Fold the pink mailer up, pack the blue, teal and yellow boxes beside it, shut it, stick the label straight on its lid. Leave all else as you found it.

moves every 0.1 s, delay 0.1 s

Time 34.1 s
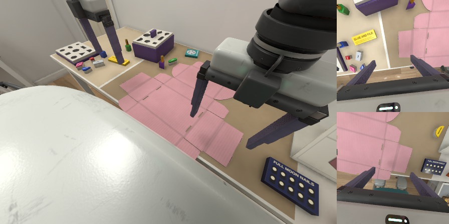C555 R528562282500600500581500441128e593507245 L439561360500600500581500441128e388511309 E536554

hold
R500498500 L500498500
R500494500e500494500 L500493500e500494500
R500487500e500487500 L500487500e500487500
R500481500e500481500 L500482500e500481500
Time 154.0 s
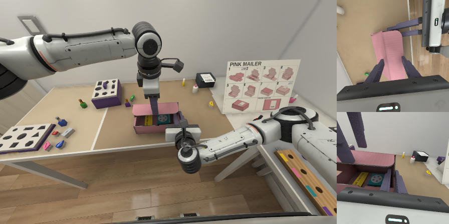C547 R509605346494530595600504505014e583564297 L483588339498598517508517402065e417524296 E497547

R502492476
R515493475499498496500e511495497
R536498487497496490486e534480492
R539503510490494492500e551465486
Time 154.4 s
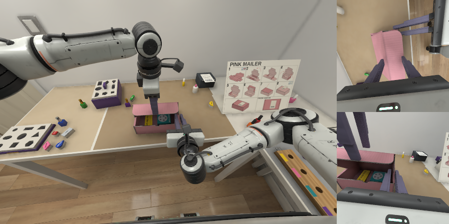C547 R511603338493530595600502507014e586564296 L484588340499598517509517402065e417524296 E497547

R525506531480492501500e553456480
R510505541474491508500e544454479
R502503541473492512500
R499501538474493513500
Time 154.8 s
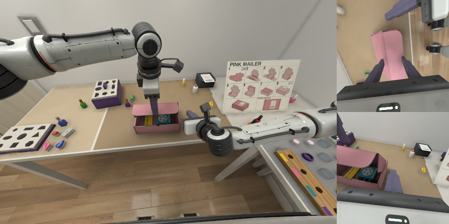C547 R523605348483553583598503518000e606547289 L483588339498599517509517402065e417524296 E497547

R498500533477493511500
R498498530481494510500
R499498527483495509500e491488508 Le500501500
R499498527483496508500e487500510
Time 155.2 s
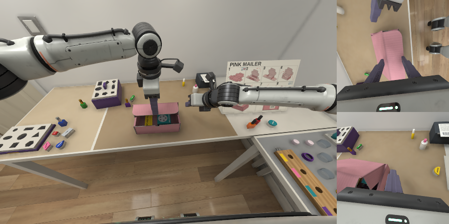C547 R523605363466573558594526522000e609536287 L483588340498598517509517402064e417524296 E497547

R498498526482496508500e483512514
R497500525482495509500e477519516
R496500524483494509500e468518520
R483505520485495508500e456515524
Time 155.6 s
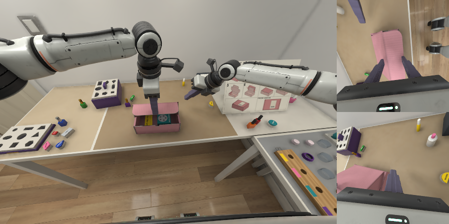C547 R522604375453581535588544518000e601539293 L483588339498598517509517402065e417525296 E497547

R465509517489497506500
R453515510494499503500
R448519502
R449519499
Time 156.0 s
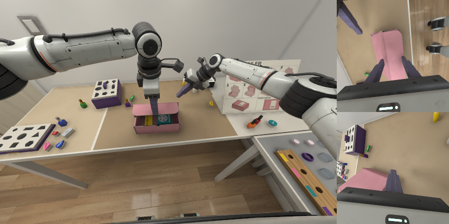C547 R509608382443580517582555515000e580546303 L484588339498598517509517402065e417525296 E497547

R452517498
R464513494e478503503
R478509488e497498501
R487505485
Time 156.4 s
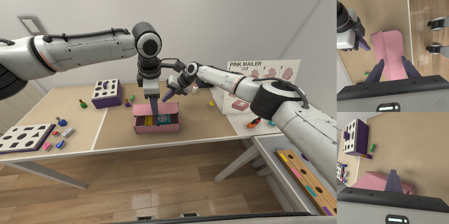C547 R488615380444581517583555514000e566549305 L484588339499599517509517402065e417525296 E497547

R491505484500500500500
R494502489
hold
hold
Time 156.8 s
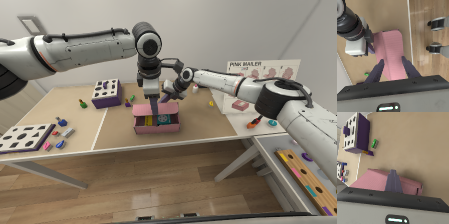C547 R484617374444581518583554514000e569548305 L483588339498599517509517402065e417525296 E497547

hold
L500508503503500500500
L499516504506501500500
L499520504506501501500
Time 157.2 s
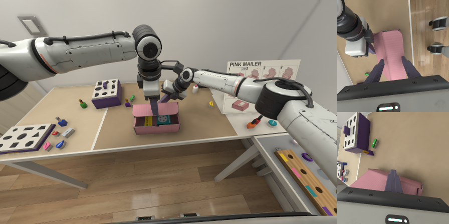C547 R484617374444581518583554514000e569548305 L483591340499598521508521403065e415526296 E497547

L499520503506500501500
L500519503507500501500
L500519503507500500500
L499517507505500500500
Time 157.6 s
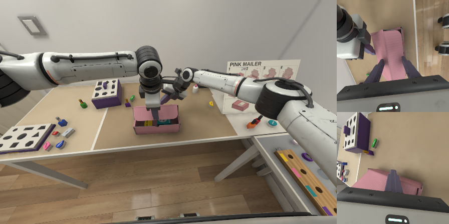C547 R484617374444581518583554514000e569548305 L483598341497596529508529405065e415529296 E497547

L499515511503500500500
L499514511499500500500
L499514509496500500500
L499515504497500500500e505505502
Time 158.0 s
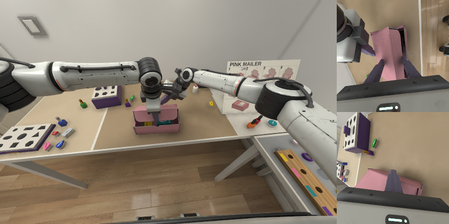C547 R484617374444581518583554514000e569548305 L483604345498595530508530405065e415532296 E497547

L500515500499500500500
L499511499499500500497
L499507500
L499504501498500500496
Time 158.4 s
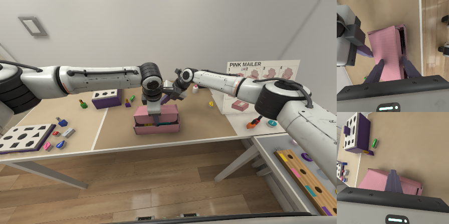C547 R484617374444581518583554514000e569549305 L483608345498596529508529405066e416534297 E497547

L499504501498500500508
hold
hold
hold
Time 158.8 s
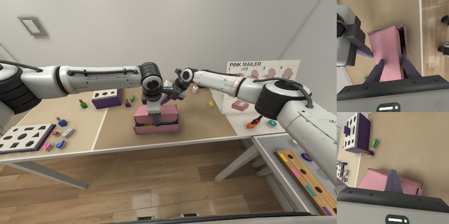C547 R484617374444581518583554514000e569549305 L483608345498596528508528404064e416534297 E497547

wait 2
L499505500
L499506499499500500530
L499506499
L500506498
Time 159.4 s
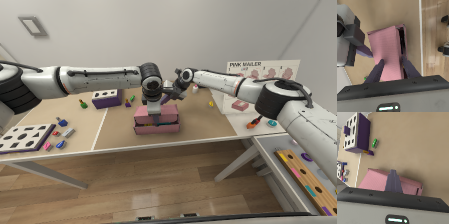C547 R484617374444581518583554514000e569549305 L483609345498596529508529405065e416535297 E497547

L500507493
L501506488
L501510489
L500517492
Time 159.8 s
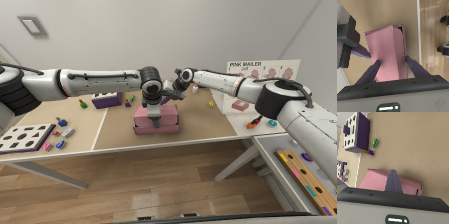C547 R484617374444581518583554514000e569549305 L483611342498596528508528404095e415536297 E497547

R500501501 L500521495
L500520498
L500513499
hold
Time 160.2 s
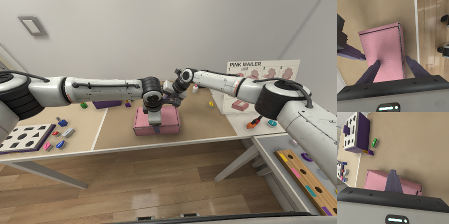C547 R484618374444581518583554514000e569549305 L483617340498596528508529404095e415539297 E497547

L500504499
hold
R501498501 L500501499
R509487504 L500487496
R519475506500500499534 L500470494499500500460
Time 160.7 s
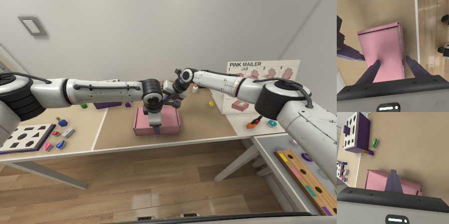C547 R484617374444581518583554514000e570548305 L483618340498596528508528404095e415539296 E497547

R531468498502495495500 L501460504505499499460e496475498
R540468486503490491500 L501463519510499498460e497479498
R546473476504485487500 L500477541516499497500e499491499
R548478468504482484500 L499491560521498497460
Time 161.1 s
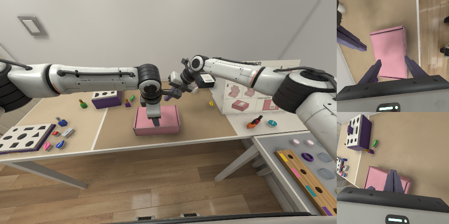C547 R496605373448584517585548522012e579540303 L484603343499594535509535407076e413531296 E497547

R548481465504481482500 L498496568527498496467
R549481465505481482500e528471485 L498496570532498495500
R549481465505480482500 L498495569532498494500
R548481466504481482500 L499494566530498494500
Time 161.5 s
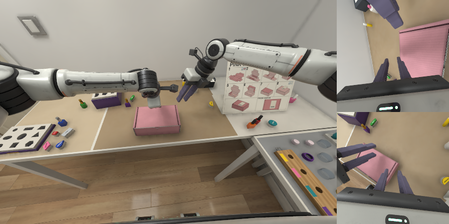C547 R517595358467594512585523548034e593528297 L483600371502574568515567427022e414535296 E497547

R542483471503483484500 L499495558526498495500e512525502
R534487477502487487500 L500496546521499497500
R519493487500492493500 L500498525513500498500
R506498495499497497500 L500500507
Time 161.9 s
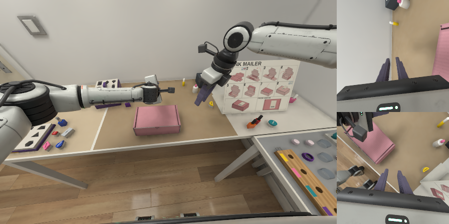C547 R535587346486598513573501568034e603521289 L482598396503544590522587457022e419546297 E497547

hold
L500500500
B501500499
B505500491
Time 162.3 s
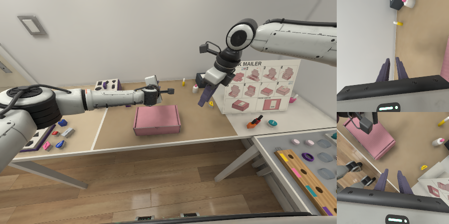C547 R537587345488599512571500570034e604520289 L482597398504540592523589461022e419547297 E497547

B513500477
R501501501 L502501501 B522499462
L503502501 B529499449
R502501501 B534498439
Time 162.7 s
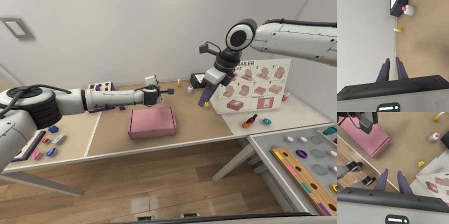C547 R537587345488599512571500570034e605520289 L482597398504539592523589461022e422548301 E497547

L501500500 B537498433
B538497431
L501500501 B537498434
B533498442
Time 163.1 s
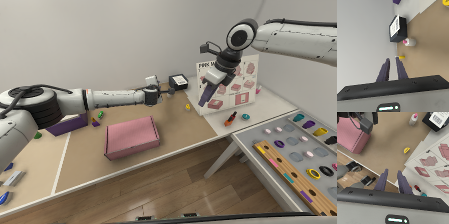C547 R537587345488599512571500570034e604520289 L483598398504540592523589461022e420548297 E497547

B526499453
L499499498 B518499466
L499499498 B510500481
R499499499 L498499499
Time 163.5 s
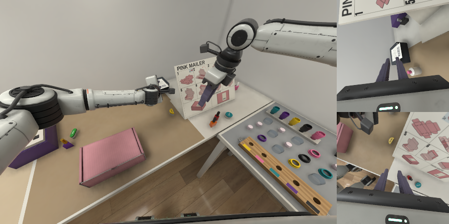C548 R537587344488599512571500570034e604520289 L483598398504540592523589460022e420547297 E497547

R498500500 L497499500
hold
R500500500 L500500500
hold
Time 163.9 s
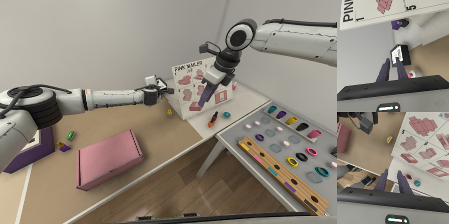C547 R537587345488599512571500570034e603520289 L482597398504539592523589461022e420548297 E497547

hold
hold
L503511504
L505522509
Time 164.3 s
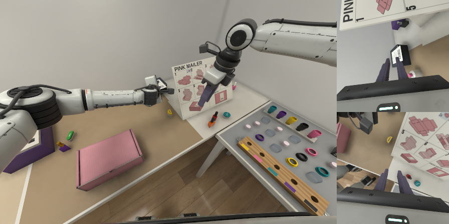C547 R537587345488599512571500570034e603520289 L482598398504539592523589461022e419548297 E497547

L506527513
L505525515
L504520517
L502514518
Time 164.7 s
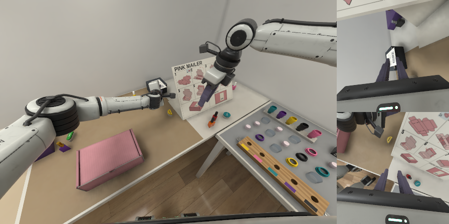C547 R537587345488599512571500570034e603520289 L484609404504540592523589461022e427555297 E497547

L501510518
L501507516
L501503509
hold
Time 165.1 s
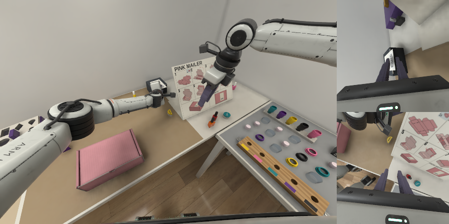C547 R537587345488599512571500570034e603520289 L485613412504540592523589461022e436559297 E497547

hold
L499500500500500500478
hold
hold
hold
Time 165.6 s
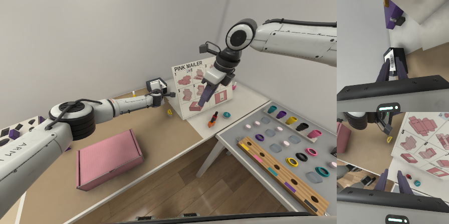C547 R537587345488599512571500570034e603520289 L485612412504539592523589461007e436558297 E497547

hold
L500512499498500499500
L500510499
L500503497
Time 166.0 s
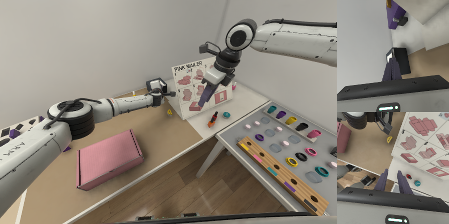C547 R537587345488599512571500570034e603520290 L485610413504537593522590463000e436559298 E497547

L500495495e492489503
L501486494
L500477493
L500473496
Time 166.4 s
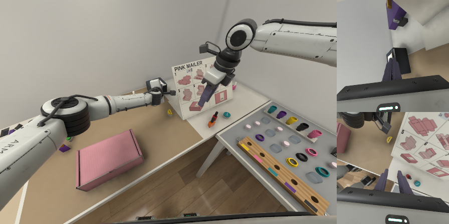C548 R537587345488599512571500570034e603520289 L485608411504539592523589461000e433555298 E497547

L499469498
L500465498
L500463498e492476502
L500464498e494476502
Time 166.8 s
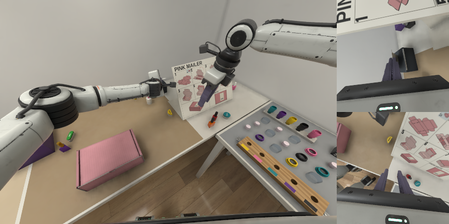C547 R537587345488599512571500570034e603520289 L485594409504539592523589461000e428548299 E497547

L499469498
L500482498
L500494499
hold
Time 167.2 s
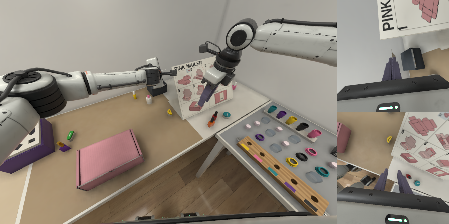C547 R537587345488599512571500570034e603520289 L485581408504539592523589461000e425539299 E497547

hold
B499500501
B494500510
B484500525
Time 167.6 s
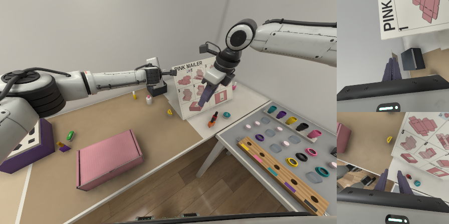C547 R537587345488599512571500570034e603520289 L485581408504539592523589461000e425539299 E497547

R499499499 L498499499 B473499542
R498499498 B464498555
R498499499 B459498563
L499500499 B458498564
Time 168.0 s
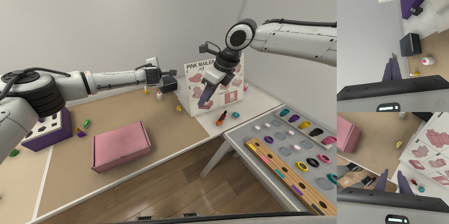C548 R536587345488599512571500570034e601520290 L484581408504539592523589461000e423539295 E497547

L499500500 B460498561
L500500501500499500500 B466498552
B475498539
R502501501 L502501501 B486499522
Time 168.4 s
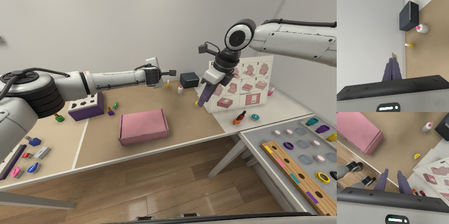C547 R536587345488599512571500570034e603520290 L484581408504539592523589461000e425539299 E497547

L502502501
R502501501 L503502501
hold
hold
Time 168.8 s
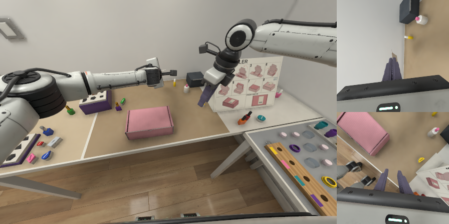C547 R537587345488599512571500570034e603520289 L485581408504539592523589461000e426539299 E497547

hold
hold
hold
hold
R488503504500499500500 L498502483500503500500
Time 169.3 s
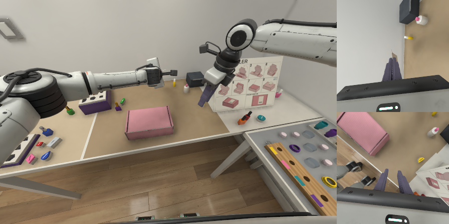C547 R537587345488599512571500570034e603520289 L485581408504539592523589461000e426540299 E497547

R475507509500498500500 L497504464499506500500
R462510512500498500500 L493506452499507499500
R455512514500497500500 L494507445499508499500e456497485
R453513516501496500500 L494508440498510500500e456495482
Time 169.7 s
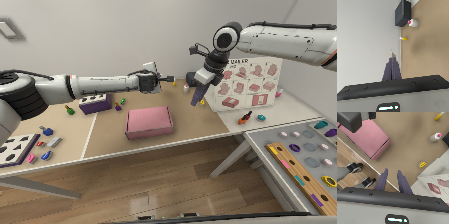C547 R527589348488599511570500572034e595521295 L484583395511540591521589459000e413539296 E497547

R454513516501497500500e457505517 L494507439498510500500e459499480
R460511513501498501500 L494508439498509500500e463501479
R470508510501498501500 L494508439498509499500e465502477
R484505506 L494508439498510499500e468504475
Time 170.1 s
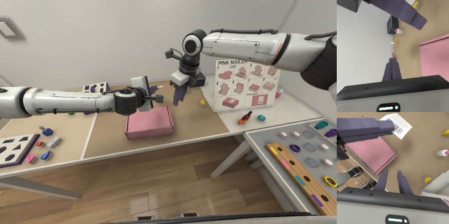C547 R508595354487599511566500575034e577524303 L481586368524542588515588454000e396539288 E497547

L495509442498510500500e471505475
L496513457499508500500e479507480
L496517475499505500500
L497513489
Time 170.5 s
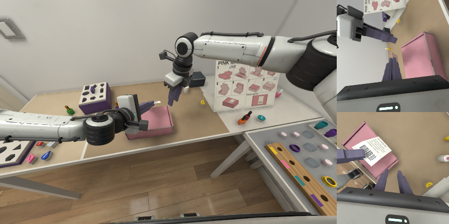C547 R503596356487598511565500576034e573525304 L479590345535543583509587451000e383541278 E497547

hold
hold
hold
hold
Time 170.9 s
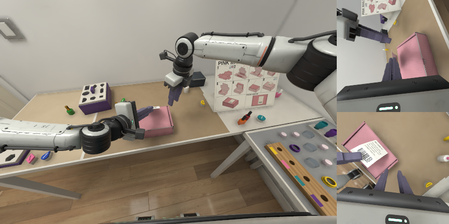C547 R503596356487598511565500576034e573525304 L478593342537543582508587451000e382543276 E497547

hold
hold
L500500501
hold
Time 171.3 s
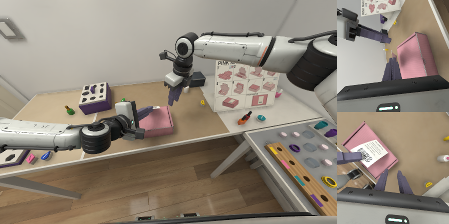C547 R504596356487598511565500576034e573525304 L478593342537544582508586450000e382543276 E497547

hold
hold
R486505500 L500507499
R472510501 L500514499
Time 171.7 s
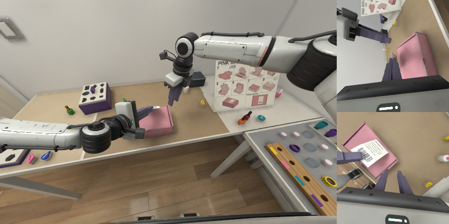C547 R504596356487598511565500576034e573525304 L478593342537544582508586450000e382543276 E497547

R463514502 L500518496
R461515502 L500518493
R460515501 L501518491
R462516501 L501518490
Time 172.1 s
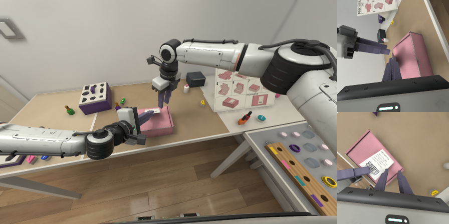C547 R489602356487599511565500576034e559529306 L478600340537544582508586450000e382548276 E497547

R471520501e469510498 L501518491
R482523500 L501517493500500500514
R492521499 L502511496
R497516499
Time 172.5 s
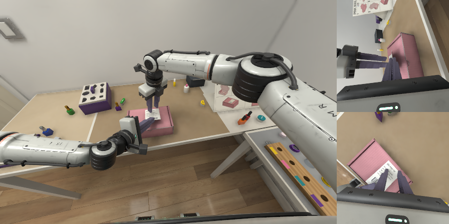C547 R476610357487599511565500576034e545534305 L479608337537544582508587451000e383554275 E497547

R500508500
R500506500 L501500498
L502502490
L502504484e500504499
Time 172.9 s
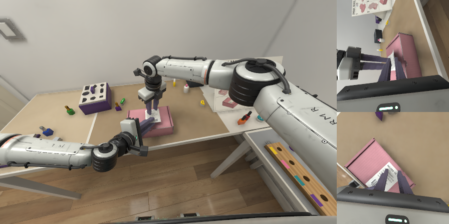C547 R475613357487598512566500575034e545536305 L479609336537543582508587451014e383555275 E497547

L503505479e501507499
L504508477e502511499
L503515480e504515498
R500506499 L503524483e504516497
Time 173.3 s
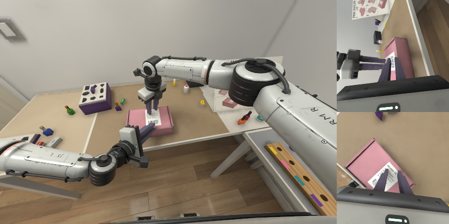C547 R475613356487598512566500575033e544536305 L480610328536541583508588453012e384559275 E497547

R502506493 L502532488e502514497
R504506486 L501536491e503511498
R505506479 L501513504
R505506476
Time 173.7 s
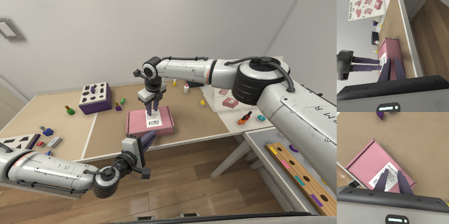C547 R476613354486598513566499575033e548535306 L481618324537542583509587452016e386564274 E497547

R504505477
R504505477
R504504477
R505504477
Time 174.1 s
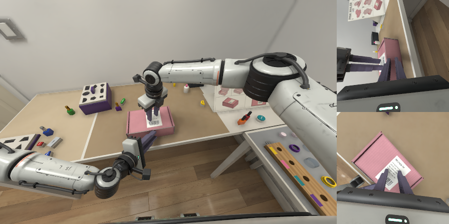C547 R477614346486598514565499576035e554533306 L481619324537542583509587452016e386565274 E497547

R505504477e509494500
R505504479
R503503486
hold
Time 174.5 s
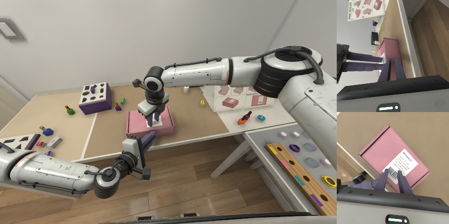C547 R479614337486598514565499576034e558530306 L481619324537542583508587452015e386564274 E497547

hold
hold
R502490502
R505478506499500500540 L498503502497500500500
